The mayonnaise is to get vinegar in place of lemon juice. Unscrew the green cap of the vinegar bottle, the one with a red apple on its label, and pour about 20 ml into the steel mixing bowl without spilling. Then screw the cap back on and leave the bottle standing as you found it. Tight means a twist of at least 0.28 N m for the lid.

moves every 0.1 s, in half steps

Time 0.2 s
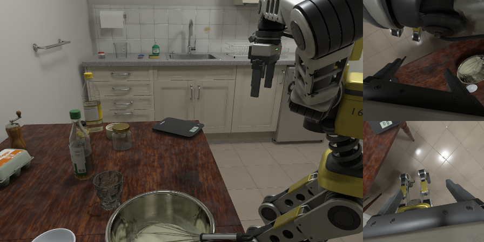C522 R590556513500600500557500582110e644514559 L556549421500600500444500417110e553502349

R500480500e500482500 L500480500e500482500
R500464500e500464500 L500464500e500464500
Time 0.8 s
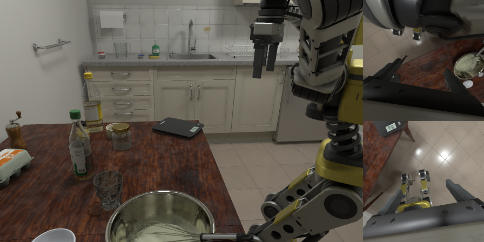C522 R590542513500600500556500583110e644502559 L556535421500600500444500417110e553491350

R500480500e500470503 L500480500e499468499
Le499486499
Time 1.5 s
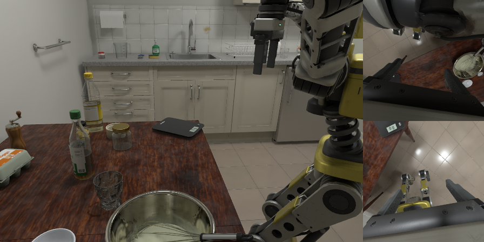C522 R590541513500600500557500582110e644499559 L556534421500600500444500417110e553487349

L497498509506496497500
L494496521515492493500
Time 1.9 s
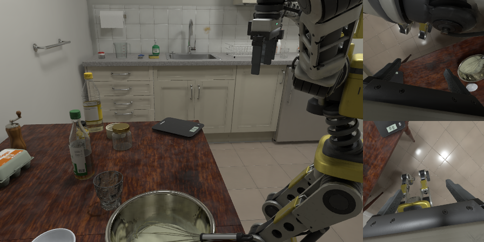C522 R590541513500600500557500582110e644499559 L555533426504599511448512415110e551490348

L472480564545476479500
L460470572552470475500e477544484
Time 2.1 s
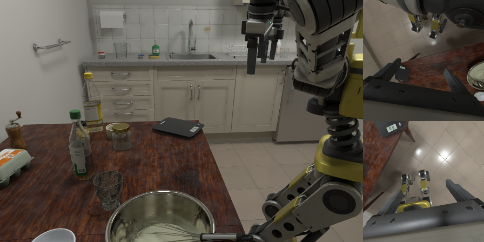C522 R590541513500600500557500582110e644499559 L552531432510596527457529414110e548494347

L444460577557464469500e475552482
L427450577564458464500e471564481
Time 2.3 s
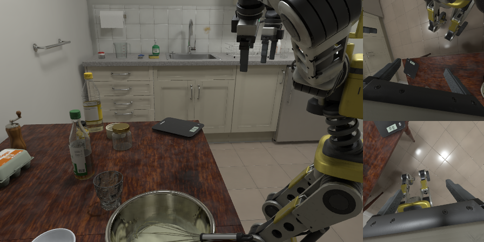C522 R590541513500600500557500582110e644499559 L546527440516586548473550418110e546499345

L406446573568452460500e470574482
L383444563570448456500e470582485
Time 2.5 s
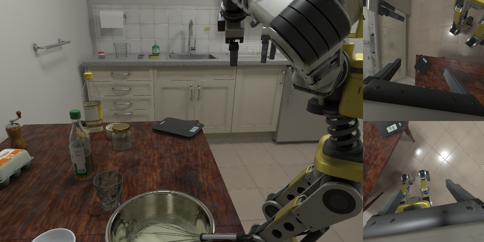C522 R590541513500600500557500582110e644499559 L537521448517569570495572430110e542507343

L360446546569444450500e471588489
L338458528569442447500e474592495
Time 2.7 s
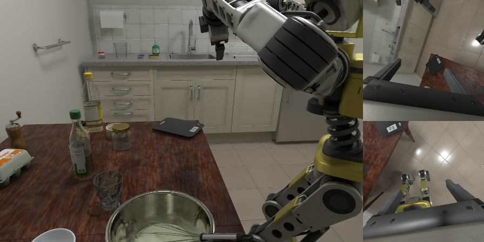C522 R590541513500600500557500582110e644499559 L522515454512546588522585452110e539516342

L323478509568440446500
L314504490565438443500
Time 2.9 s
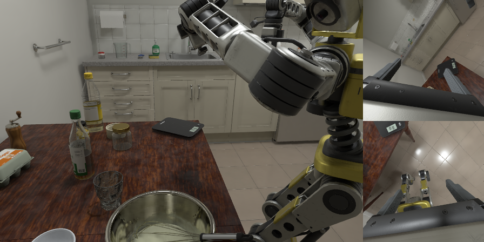C522 R590541513500600500557500582110e644499559 L504513455498522598547586481110e537526342

L314532473562438443500
L319562458558438445500e493602513
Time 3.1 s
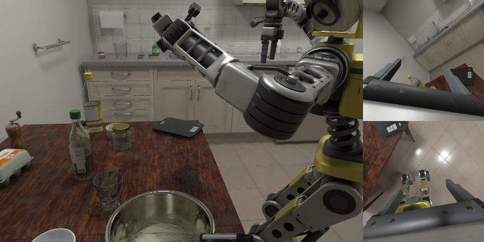C522 R590541513500600500557500582110e644499559 L484515452479502598565575513110e536536342

L335588451552440448500e496598518
L356610446547444451500e502590521
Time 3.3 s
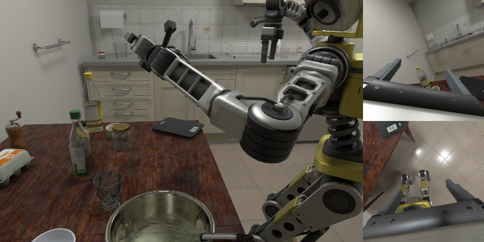C522 R590541513500600500557500583110e644499559 L466524447457489590572556541110e535547344

L382626444540448455500
L408632446534450461500
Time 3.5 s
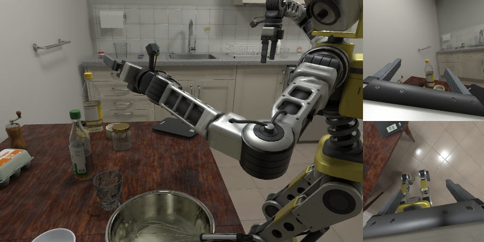C522 R590541513500600500557500582110e644499559 L453538441439485578570536562110e536556347

L431632451529456464500e512562522
L452626460523462470500e510550521
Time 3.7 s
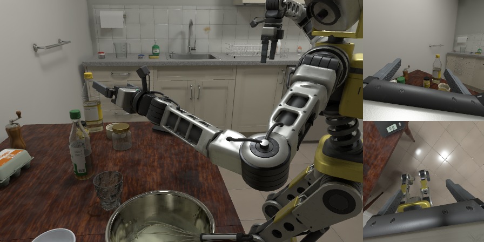C522 R590541513500600500557500582110e644499559 L445552436425487565562519576110e538563349

L469610468521466475500e509542520
L482592475515472481500e509536517
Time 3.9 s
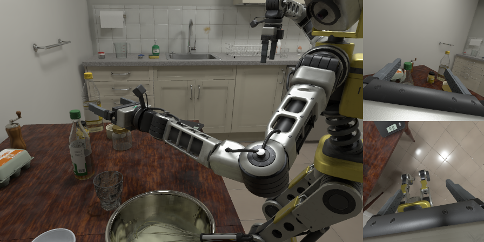C522 R590541513500600500557500582110e644499559 L442564432417489554554507584110e539568352

L488572481511480486500e509526514
L494550486507486490500e506516508
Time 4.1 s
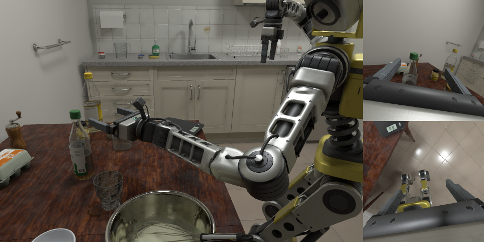C522 R590541513500600500557500582110e644499559 L440572430412492547547501588110e540572353

L498526493503492494500e503508506
L500510497
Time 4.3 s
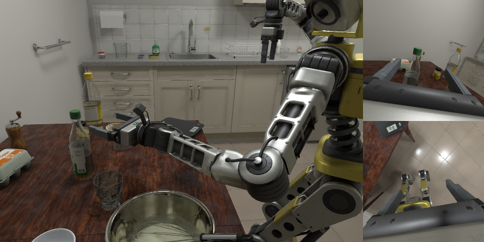C522 R590541513500600500557500582110e644499559 L440575429410493544544499590110e540573354

hold
hold
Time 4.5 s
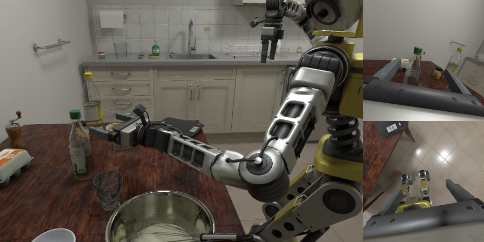C522 R590541513500600500557500582110e644498559 L440576429410494544544499590110e540573354

L499502501
L489514506500496497500
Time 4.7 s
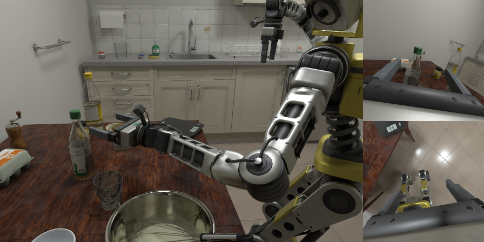C522 R590541513500600500557500582110e644498559 L440576429410494543544499590110e540573354

L478528509498490496500
L468540511497482492500
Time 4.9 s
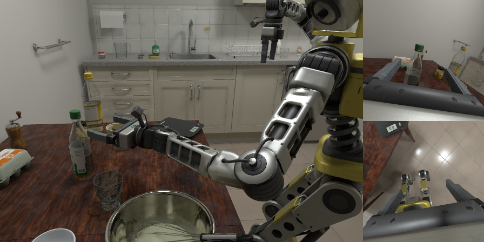C522 R590541513500600500557500582110e644498559 L437580430408496539539498592110e539575357

L463546509498474487500
L461544507497470486500
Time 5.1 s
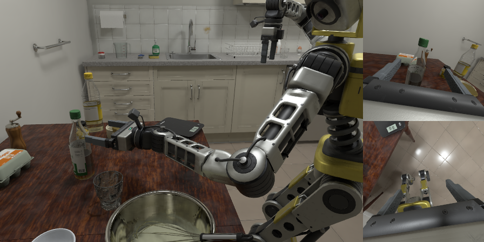C522 R590541513500600500557500582110e644498559 L433585431404501529529497596110e536577362

L459542505495468485500
L460540504495468485500
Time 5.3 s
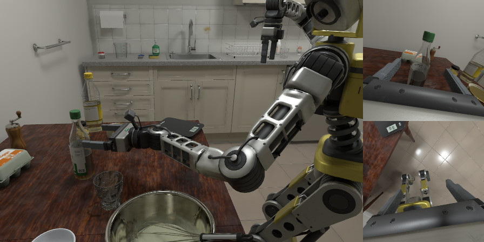C522 R590541513500600500557500582110e644498559 L428589432402507518518498598110e533579369

L462538502497470486500
L460534501497470486500
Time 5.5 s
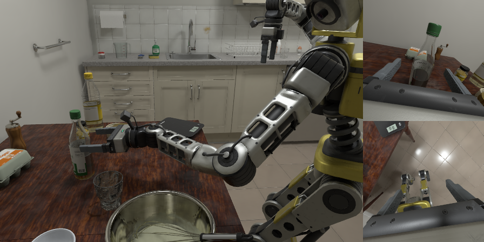C522 R590541513500600500557500582110e644498559 L424593432401512507506498600110e531581376

L458532501497472486500
L452530501497482492500
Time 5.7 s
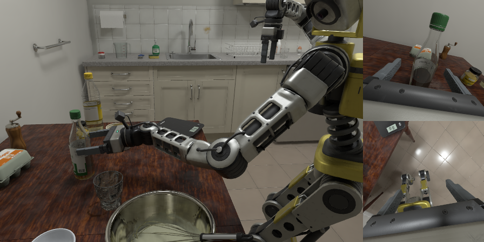C522 R590541513500600500557500582110e644498559 L419596432401516497497499600110e528581385

L446526501498492496500
L456518500
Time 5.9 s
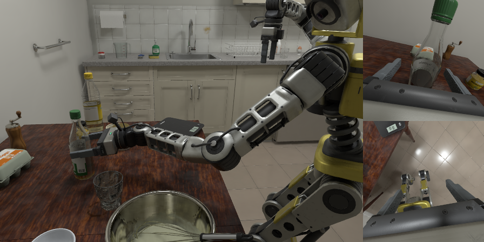C522 R590541513500600500557500582110e644498559 L413599432402517495495500600110e525580391

L473510499
L489504500
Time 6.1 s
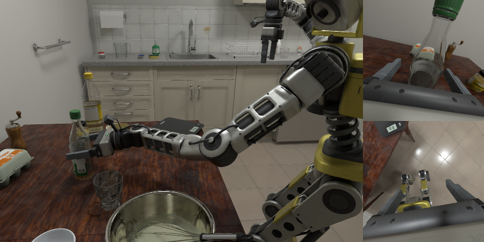C522 R590541513500600500557500582110e644498559 L411600432402517495495500600110e524579394

hold
hold
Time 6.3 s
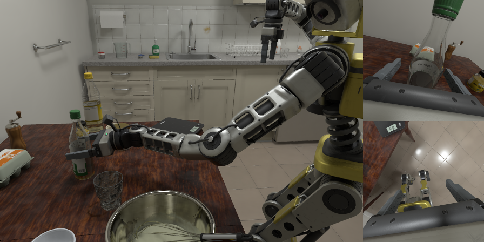C522 R590541513500600500557500582110e644498559 L411600433402517495495500600110e524579395

L500500500500500500460
L500500497500500500460
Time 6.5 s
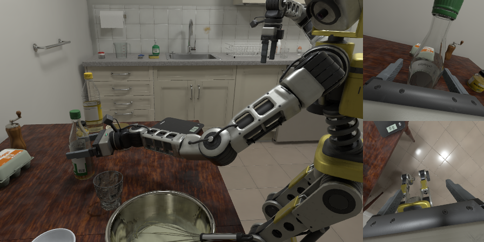C522 R590541513500600500557500582110e644498559 L411600432402517495495500600086e524579395

L500500500500500500460
L500500500500500500460
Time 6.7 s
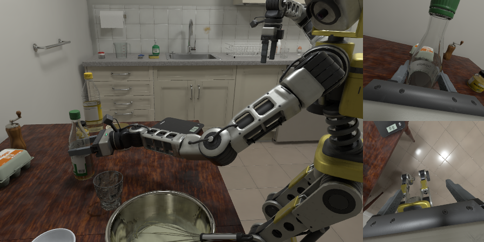C522 R590541513500600500557500582110e644498559 L411600432402517495495500600064e524579395

L500502500500500500490
L500502500500500500490
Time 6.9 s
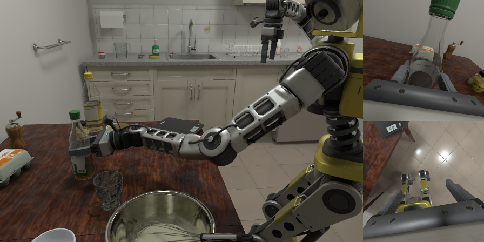C522 R590541513500600500557500582110e644498559 L411600432402517495495500600064e524579395

L500502500500500500490
hold
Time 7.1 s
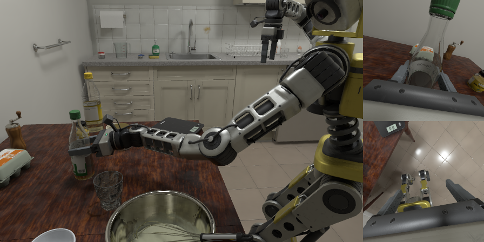C522 R590541513500600500557500582110e644498559 L411600432402517495495500600064e524579395

hold
hold
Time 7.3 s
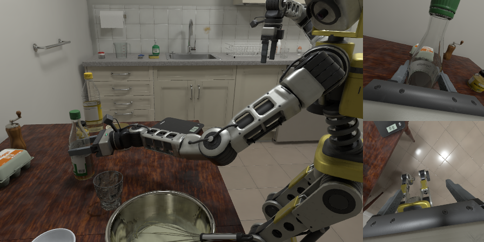C522 R590541513500600500557500582110e644498559 L411600432402517495495500600064e524579395

hold
L500490500
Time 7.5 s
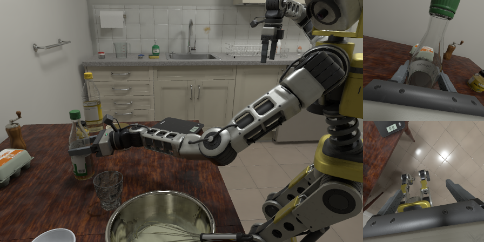C522 R590541513500600500557500582110e644498559 L411600432402517495495500600064e524579395

L500476500
L499452499
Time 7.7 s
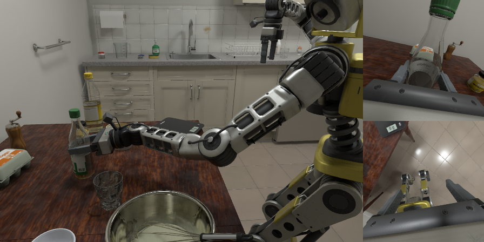C522 R590541513500600500557500582110e644499559 L411597432402518495495500600064e524579394

L499440499
L500444500
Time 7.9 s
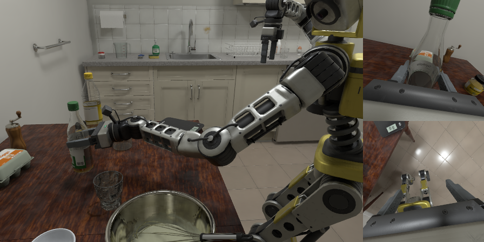C522 R590541513500600500557500582110e644498559 L411591432402518495495500600064e523577392

L500460500
L500476500
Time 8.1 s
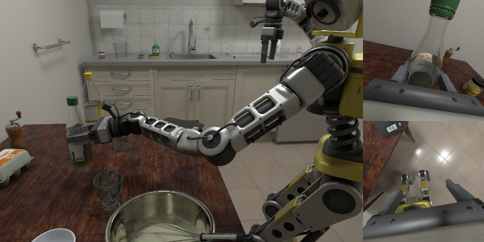C522 R590541513500600500557500582110e644498559 L411588432402518495495500600064e522576391

hold
hold
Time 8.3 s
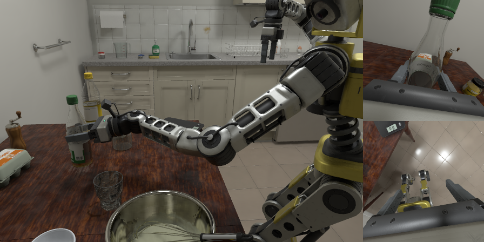C522 R590541513500600500557500582110e644498559 L411587432402518495495500600064e522576391

hold
R493500496500514500500 L511498505500504500500
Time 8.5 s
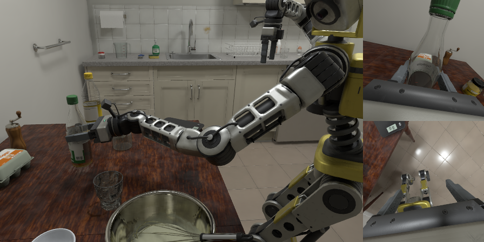C522 R590541513500600500557500582110e644498559 L411587432402518495495500600064e522576391

R481502491500534500500 L526498513500508500500
R466502481500560500500 L549498524500512500500
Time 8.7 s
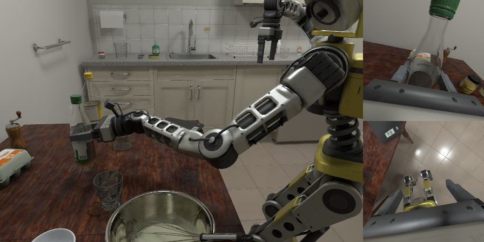C522 R587541511501600500570500572110e642497558 L415588434402518499499500600064e523577389

R453504477500584500500e461462474 L567498534501516501500
R444504472500600500500e458456466 L580498540501520501500
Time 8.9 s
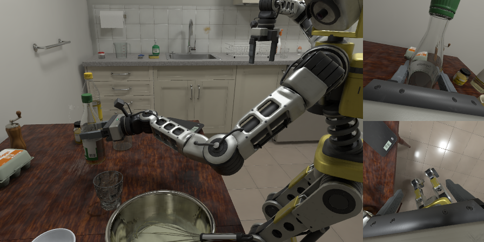C522 R581542509501600500590499544110e637493556 L423588438402518505505500600064e526578384

R441506472499606501500e457456462 L583498540500522500500
R440506471500606503500e454458459 L583498543499522501500
